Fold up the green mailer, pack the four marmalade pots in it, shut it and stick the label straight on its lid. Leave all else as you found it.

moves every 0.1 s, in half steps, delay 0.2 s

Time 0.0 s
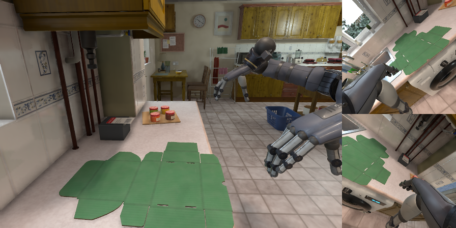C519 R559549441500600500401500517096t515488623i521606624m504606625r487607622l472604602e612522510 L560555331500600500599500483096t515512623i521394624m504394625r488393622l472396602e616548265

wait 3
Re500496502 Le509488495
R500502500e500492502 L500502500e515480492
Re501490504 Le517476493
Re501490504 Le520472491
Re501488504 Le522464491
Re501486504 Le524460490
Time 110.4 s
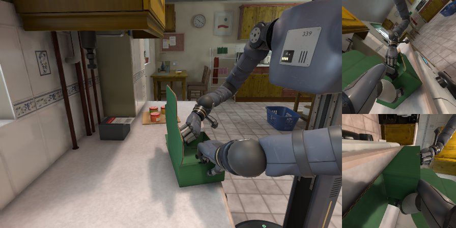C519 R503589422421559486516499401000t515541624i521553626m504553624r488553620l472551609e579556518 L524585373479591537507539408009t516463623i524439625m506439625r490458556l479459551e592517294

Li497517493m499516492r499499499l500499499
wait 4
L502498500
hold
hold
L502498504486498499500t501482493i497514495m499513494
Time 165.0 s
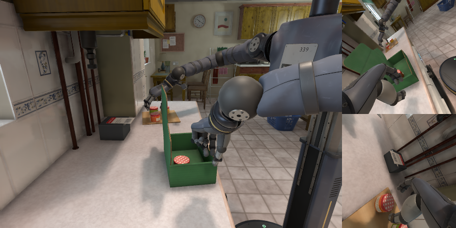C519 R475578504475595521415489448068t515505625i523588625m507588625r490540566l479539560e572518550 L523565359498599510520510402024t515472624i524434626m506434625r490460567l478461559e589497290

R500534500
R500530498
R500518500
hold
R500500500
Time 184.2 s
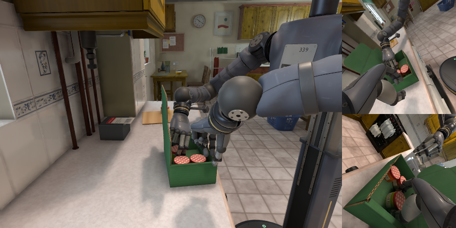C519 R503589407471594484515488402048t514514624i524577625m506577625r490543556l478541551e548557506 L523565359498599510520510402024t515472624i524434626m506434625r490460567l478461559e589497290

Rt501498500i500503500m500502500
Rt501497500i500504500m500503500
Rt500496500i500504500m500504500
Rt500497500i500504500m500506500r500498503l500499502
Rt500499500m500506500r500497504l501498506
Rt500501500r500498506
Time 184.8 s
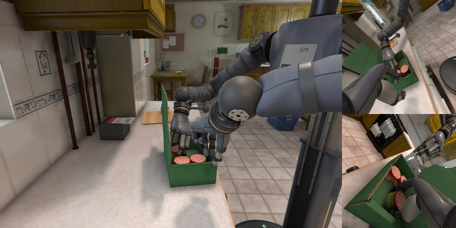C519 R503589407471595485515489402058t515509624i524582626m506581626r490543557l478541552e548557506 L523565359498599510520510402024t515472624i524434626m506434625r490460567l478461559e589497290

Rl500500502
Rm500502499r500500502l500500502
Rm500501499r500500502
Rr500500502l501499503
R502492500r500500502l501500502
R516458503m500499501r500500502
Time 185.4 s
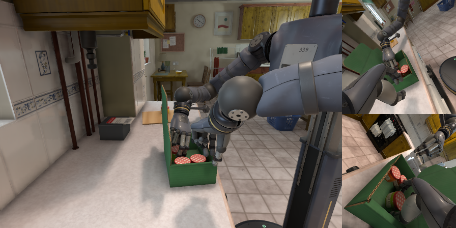C519 R503589407471595485515489402060t515510624i524583626m506585625r490540564l478539558e548557506 L523565359498599510520510402024t515472624i524434626m506434625r490460567l478461559e589497290

R534424508t500496500i500505500m500503501
R544416529500506500500r500500501
R543424551500514500500
R530448566500522500500
R514468571500528500500
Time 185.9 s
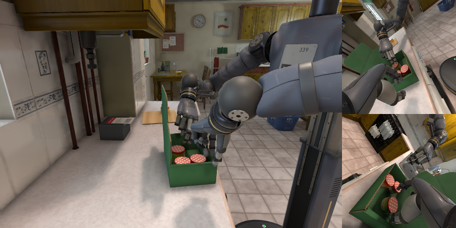C519 R511572413470594486510489401067t515506624i524588626m506588626r490540566l479539560e548552514 L523565359498599510520510402024t515472624i524434626m506434625r490460567l478461559e589497290

R500482574500532498500
R490488574500532498500
R485492575500532500500
R487494581500534500500
R487496587500532500500
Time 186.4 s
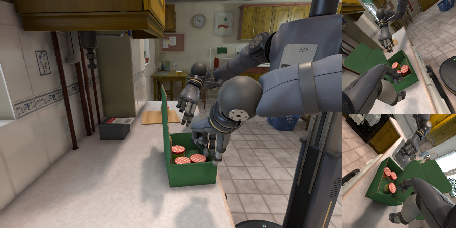C519 R511566434468594495481488403068t515506624i524588626m506588626r490540566l479539560e559544531 L523565359498599510520510402024t515472624i524434626m506434625r490460567l478461559e589497290

R486498591500530500500
R486500595502530500500e555428559
R486500597502530500500
R487500587500528500500
R487500575500524500500
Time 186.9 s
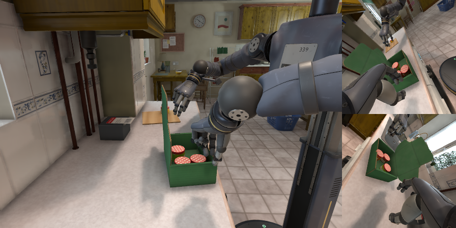C519 R507566460468594505453488413068t515506624i524588626m506588626r490540566l479539560e573525548 L523565359498599510520510402024t515472624i524434626m506434625r490460567l478461559e589497290

R488500569502522500500e499336518
R485500581502524500500e494318498
R484498597500526500500e515358489
R481496609500530500500
R481500611500532500500
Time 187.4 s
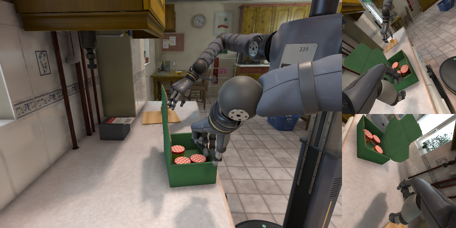C519 R503566483469594512434488425068t515506624i524588626m506588626r490540566l479539560e577485551 L522566359498599510520510402024t515472624i524434626m506434625r490460567l478461559e589497290

R479500609500532500500
R476500603500532498500
R474500597500532498500
R472502592502530500500
R471508588502528500500
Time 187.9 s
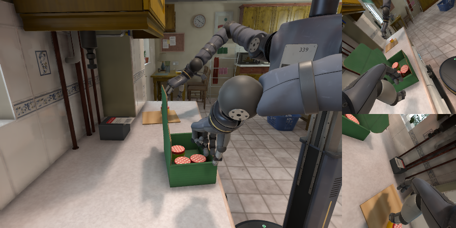C519 R498566512475595520415488448068t515506624i524588626m506588626r490540566l479539560e584476551 L523565359498599510520510402024t515472624i524434626m506434625r490460567l478461559e589497290

R469520586502528500500
R465542582500526500500
R464556572500524500500
R477540543502514500500
R491512513
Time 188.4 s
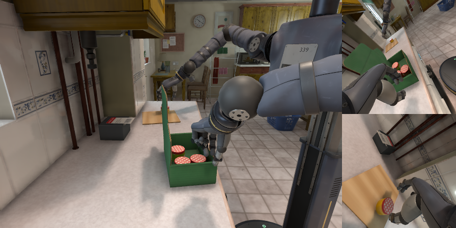C519 R489574535481595526405489471068t515506624i524588626m506588626r490540566l479539560e582483552 L523565359498599510520510402024t515472624i524434626m506434625r490460567l478461559e589497290

hold
hold
hold
hold
hold
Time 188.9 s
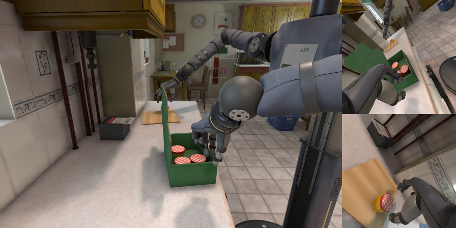C519 R488575537481594527404489473068t515506624i524588626m506588626r490540566l479539560e581485553 L523565359498599510520510402024t515472624i524434626m506434625r490460567l478461559e589497290

R498500500
hold
hold
hold
hold
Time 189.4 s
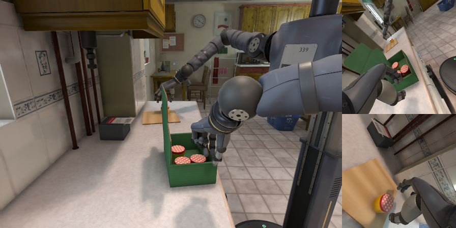C519 R487575537481594527404489473068t515506624i524588626m506588626r490540566l479539560e581486553 L523565359498599510520510402024t515472624i524434626m506434625r490460567l478461559e589497290

R500518496
R502536494
R502540496
R500536498
R500534500
R500532500
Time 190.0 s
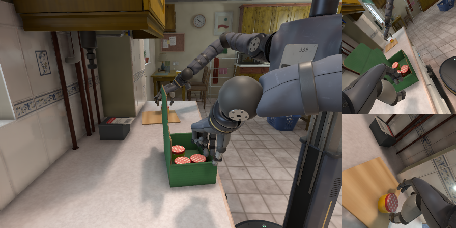C519 R488582536481594527404489473068t515506624i524588626m506588626r490540566l479539560e580492553 L523565359498599510520510402024t515472624i524434626m506434625r490460567l478461559e589497290

R500518500
hold
R502500500
Rt500504500i500496500m500496500
Rt500505500m500495500
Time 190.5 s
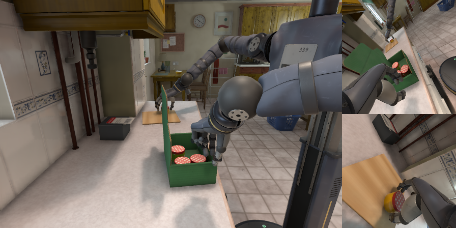C519 R488588536481594527404489473068t515506624i524588626m506588626r490540566l479539560e579496553 L523565359498599510520510402024t515472624i524434626m506434625r490460567l478461559e589497290

Ri500495500m500495500
Rt500504500i500495500m500495500
Rt500504500i500495500m500495500
Ri500495500m500495500
Rt500504500i500495500m500494500
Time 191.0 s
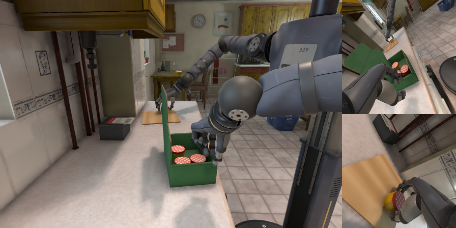C519 R488588536481594527404489473056t515511624i524582626m506582626r490540566l479539560e579496553 L523565359498599510520510402024t515472624i524434626m506434625r490460567l478461559e589497290

Rt500499500i500495500m500494500
Rt500503500i499499500m500499500
Rt501511499i499497500m500497499r500500498l500500498
R500500500t502519498i499495499m500495498r500500497
Rt501519497i499492498m500493497l501500497
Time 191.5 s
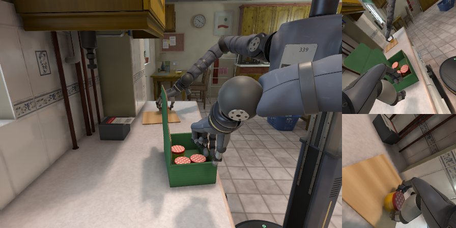C519 R488588536481594527404489473051t515512625i524578626m506577626r490540566l479539559e579496553 L523565359498599510520510402024t515472624i524434626m506434625r490460567l478461559e589497290

Rt501519497i499489498m500490497r500500497
Rt501518497r500500497l501501498
Rl500500498
Rr500500497l500500498
hold
Ri499490499r500501497l500501498
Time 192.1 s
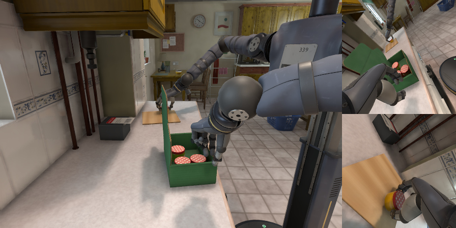C519 R488588536481594527404489473048t515515624i524578625m506577625r490540561l479540555e579496553 L523565359498599510520510402024t515472624i524434626m506434625r490460567l478461559e589497290

hold
hold
Rr500501498l500501498
hold
R502498500
Rr499502499
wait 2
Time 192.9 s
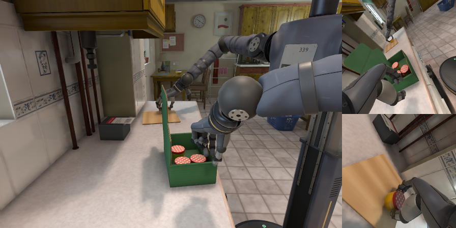C519 R488588536481594527404489473048t515514624i524578625m506577625r490542556l478542551e579495553 L523565359498599510520510402024t515472624i524434626m506434625r490460567l478461559e589497290

R500466500
R500434498
R500426496500498500500
R505438490500494500500
R511448477500490500500
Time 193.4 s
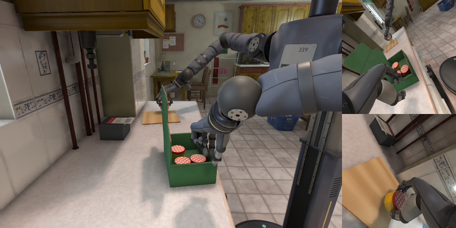C519 R488577536481594527405489472048t515514624i524577625m506577625r490543556l478542551e581487553 L523565359498599510520510402024t515472624i524434626m506434625r490460567l478461559e589497290

R520456461500486500500
R530464442500482500500
R534470434500484500500
R523484455500490500500
R507494484
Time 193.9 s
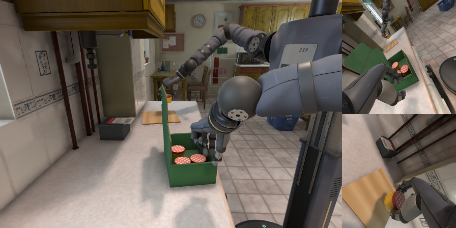C519 R494566524478594525409489460048t515514624i524577625m506577625r490543556l478542551e585476551 L523565359498599510520510402024t515472624i524434626m506434625r490460567l478461559e589497290

hold
R500502502498500500500
hold
hold
Rt500519497m500491498
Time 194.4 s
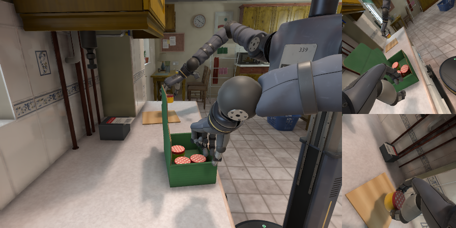C519 R494566522477594524410488459048t515514624i524577625m506577625r490543556l478542551e585476551 L522565359498599510520510402024t515472624i524434626m506434625r490460567l478461559e589497290

hold
R505498476500494500500
R514496435500480500500
R520496405500470500500
R522496397500468500500e476510497
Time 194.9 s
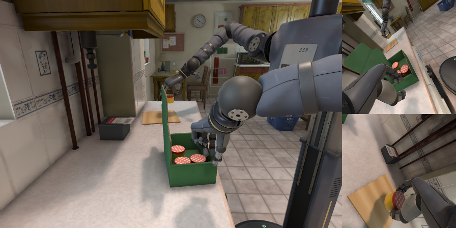C519 R496566515475594522413488453048t514514624i524577625m507577625r490543556l478542551e584477551 L523565359498599510520510402024t515472624i524434626m506434625r490460567l478461559e589497290

R522496399500470500500
R520498401500470500500
R520498403500468500500
R520498403498468500500
R517498415498472500500
